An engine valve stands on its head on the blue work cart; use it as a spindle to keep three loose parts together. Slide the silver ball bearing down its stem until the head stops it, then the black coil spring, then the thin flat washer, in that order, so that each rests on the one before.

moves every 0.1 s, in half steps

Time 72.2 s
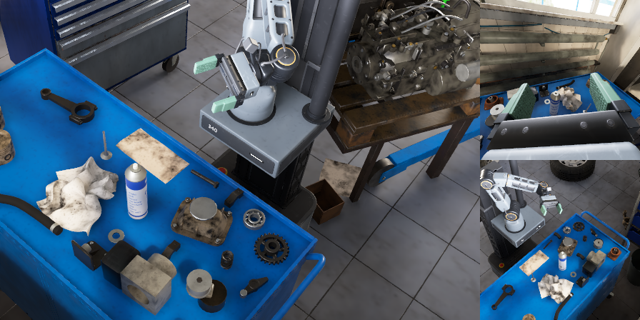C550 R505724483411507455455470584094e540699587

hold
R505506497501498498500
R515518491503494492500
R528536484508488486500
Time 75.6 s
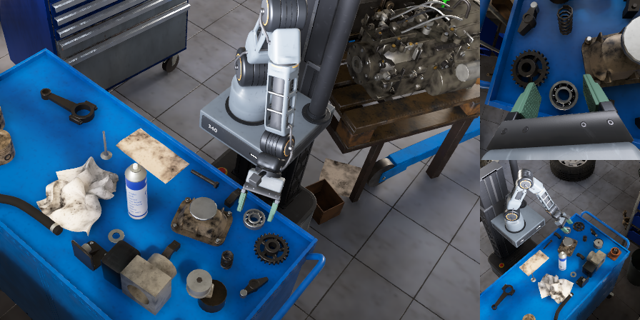C550 R545816461479573435405500531073e548702529

R500542503
R500528500
R500514500
hold
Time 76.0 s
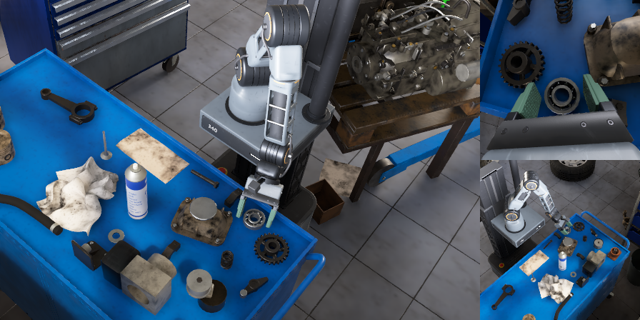C550 R545823461478573435405500531073e550706522

hold
R500498500500502500460
R500500500500502500460
R500500500500500500460
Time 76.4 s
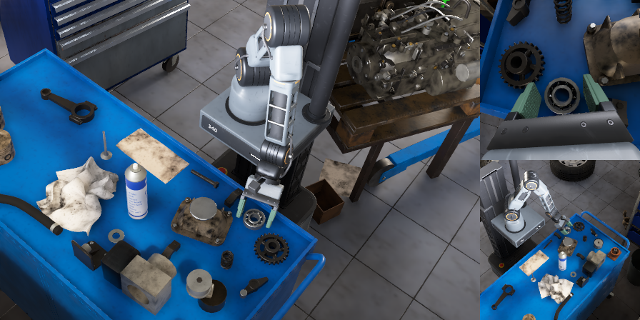C550 R545823461478573435405500532073e550706522

hold
R500500500501500498460
R500500500500500500460
R500500500500500500490
R500500500500500500490
R500500500500500500490
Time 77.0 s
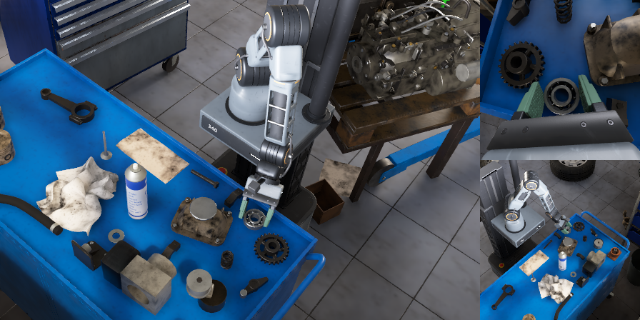C550 R545823461478573435405500532059e550706522

hold
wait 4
R498482499496500499500
R492462497491502498500
R483434492487502500500
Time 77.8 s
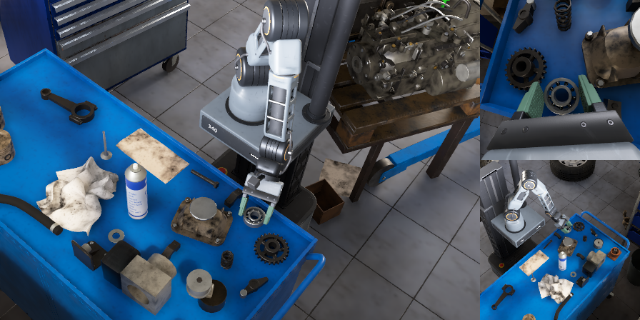C550 R544818461478571433405502533059e549704525

R473416486488500503500
R459410478489498507500
R444412474494496511500
R429420477499496514500
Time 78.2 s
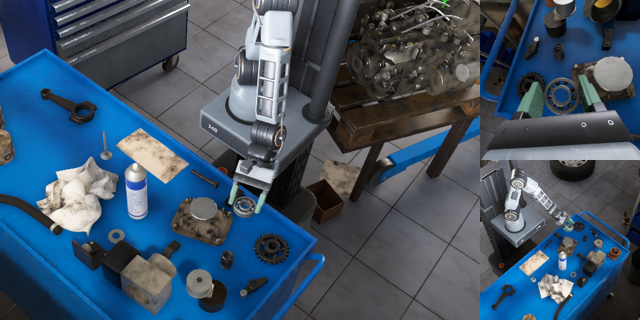C550 R536801457476565428405499531059e544698540

R419432487503496515500
R409446505507498513500
R405460524509502507500
R402474540508512496500
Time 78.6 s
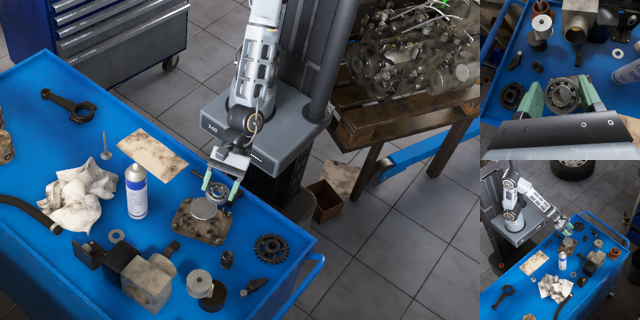C550 R515789458471567432405490530059e541696551

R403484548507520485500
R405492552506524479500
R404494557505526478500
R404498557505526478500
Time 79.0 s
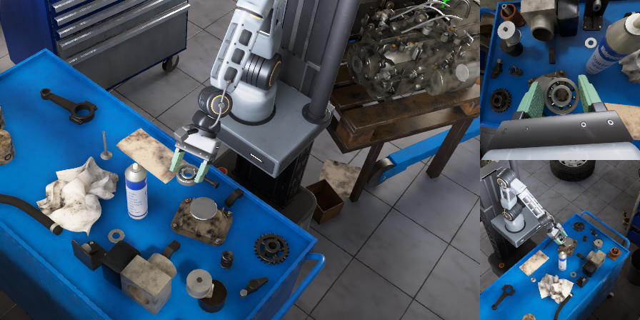C550 R495786469471574439411502545059e540695557

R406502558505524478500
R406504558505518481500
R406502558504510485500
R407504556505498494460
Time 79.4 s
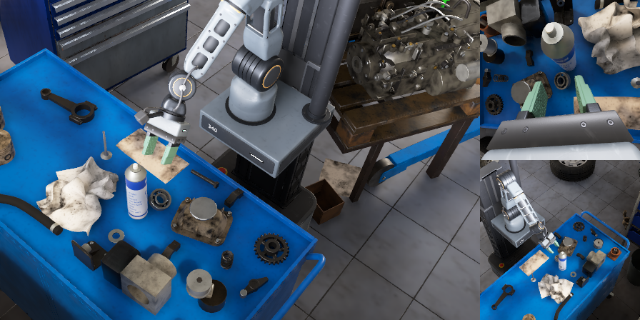C550 R476786481475579444416512554049e538695557

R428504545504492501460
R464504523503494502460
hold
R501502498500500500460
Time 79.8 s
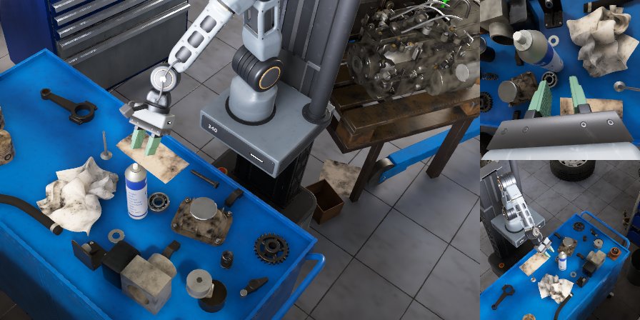C550 R469787485476579444414510551029e534696555

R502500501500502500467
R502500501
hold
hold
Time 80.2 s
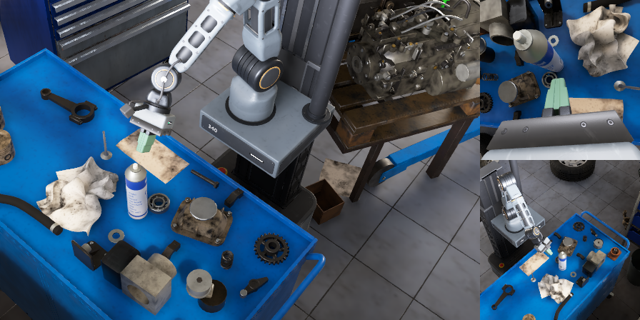C550 R469787485476579444415510551000e534695556

R506504499500506497540
R512510497500512497540
R526518493502516504540
R536524487503516512540
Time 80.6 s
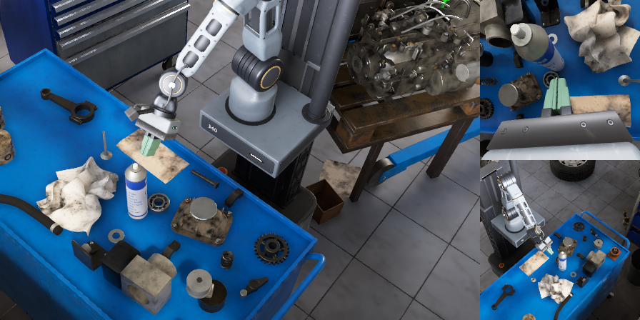C550 R472789484470579447419508559005e535695556

R539526483504510524540
R536526480508502532540
R530528475508502532540
R521526473502508527540
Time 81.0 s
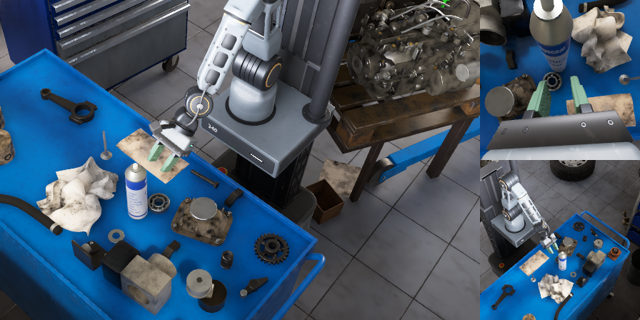C550 R479795480452573452422489562041e536696553

R510520475491516518537
R502514478484524508500
R495512481479528501500
R492514481476528499500
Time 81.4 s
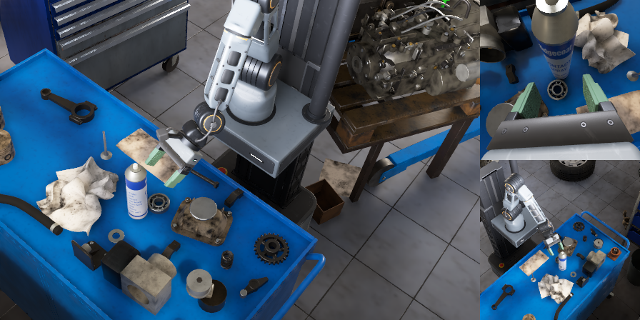C550 R480798475439565454435493575073e533697545

R492524478478526498500
R493532477484522498500
R495538481494512498500
R497538490502504497500
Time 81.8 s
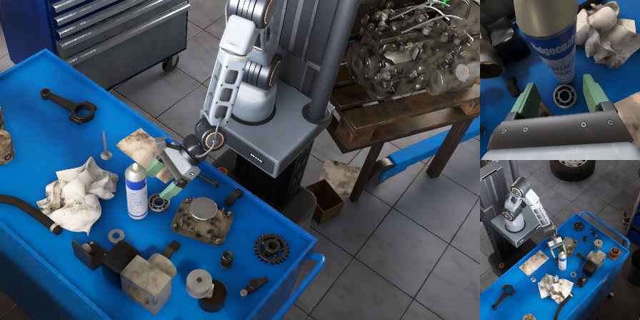C550 R478805471435562456445501583073e530701534

R498524499
R500510500
hold
hold
hold
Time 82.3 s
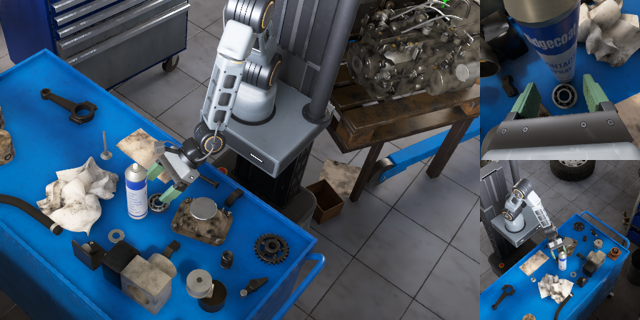C550 R478808471435563457445500583073e528702531

R500518500
R500538500
R500554500
R500560500
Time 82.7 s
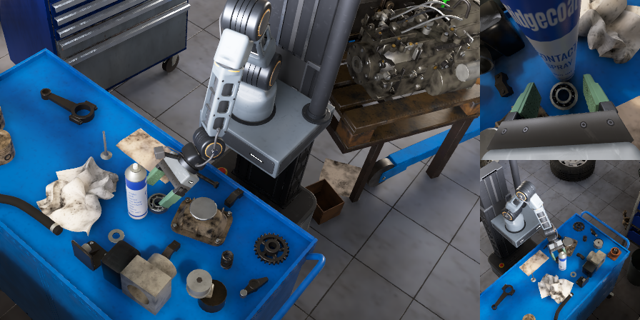C550 R478813471435563457445500583073e526706526

R500552500
R500536497
R500516500
hold
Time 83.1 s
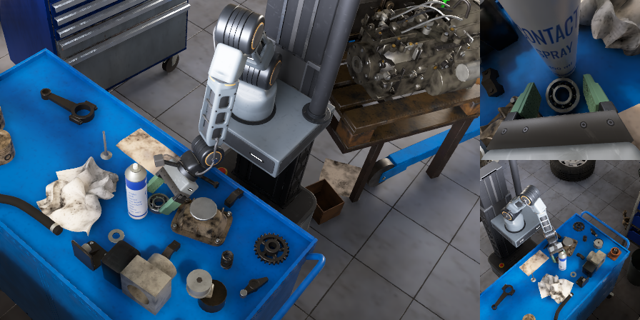C550 R478821471436563456445502583073e523710520

hold
R500512503
hold
hold
R499510502509500502500
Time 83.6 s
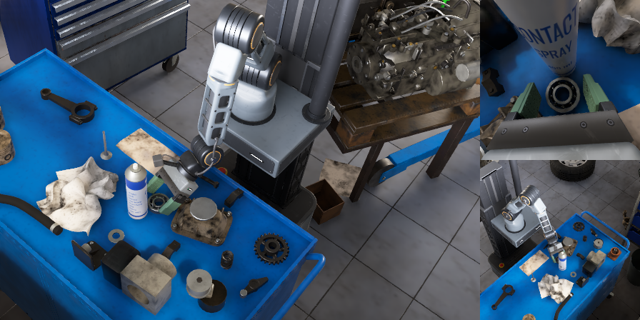C550 R478821471437564456445503583073e523710520

R499508502512500497500
R497506500514500496500
R496502499511500496500
R497500498507500498500
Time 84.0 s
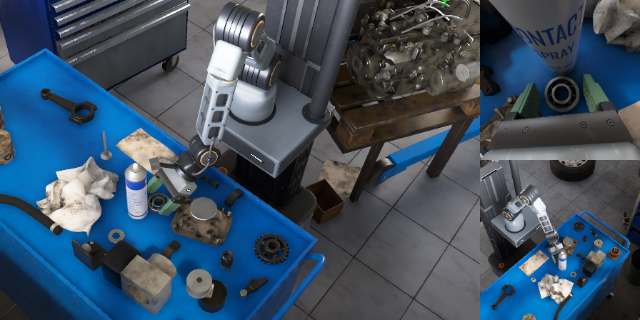C550 R478822471441570461445499583073e523709522

hold
hold
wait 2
R500500500500500500460
R500500500500500500460
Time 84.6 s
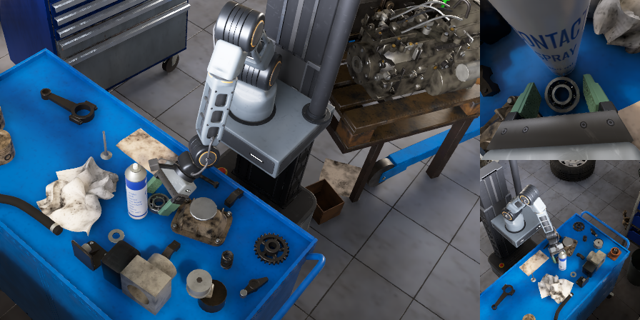C550 R478822471441571462445498583073e523709522

R500500500500500500460
hold
R500500500500500500460
R500500500500500500460
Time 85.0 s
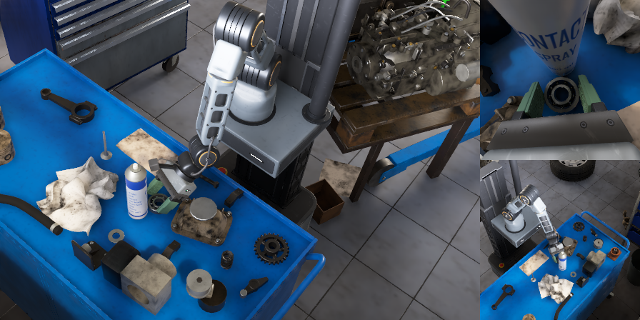C550 R478822471441571462445499583059e523709522

R500500500500500500490
R500500500500500500490
R499500502500500500490
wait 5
R505486504499498502500
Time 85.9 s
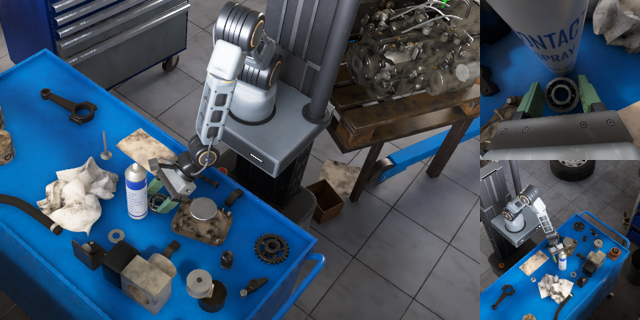C550 R478822471441571462445498583059e523709522

R510470510498498503500
R511450519499496504500
R509440525502490504500
R501434531509482505500
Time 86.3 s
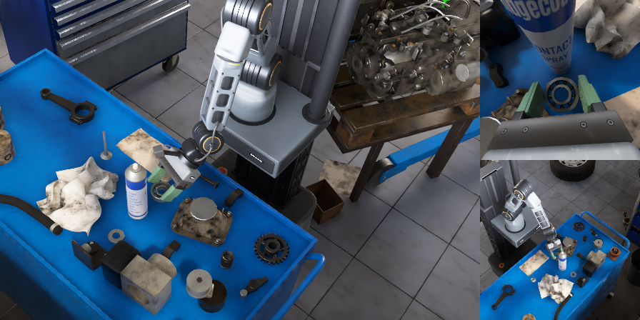C550 R480811475441569459440497580059e527703531

R490436538518478504500
R475440544517478501500
R464444548514480496500
R453450552503494487500
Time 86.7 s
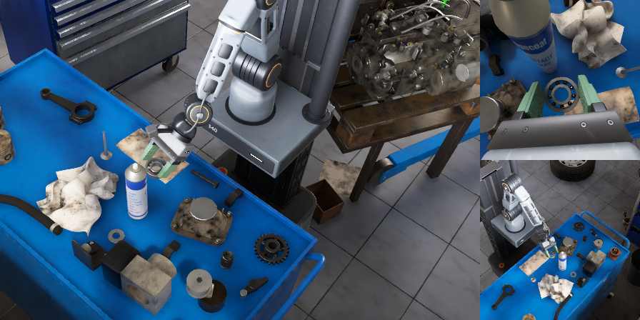C550 R476800483447574458430489570059e533697548

R445458551492508478500
R439468548487514474500
R436474549487514474500
R436476546491502480500
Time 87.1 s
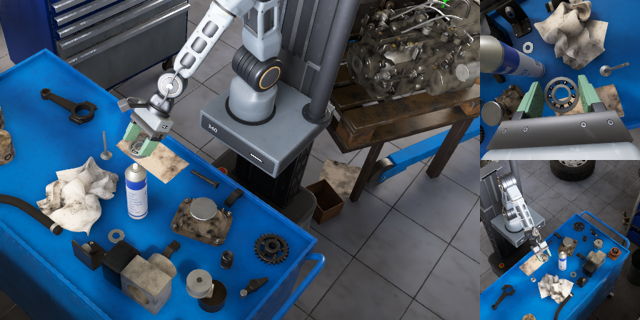C550 R462792495459579455435509575059e534696555

R435480543494488488500
R444484535498476499500
R451486530499470507500
R456486526500468513500
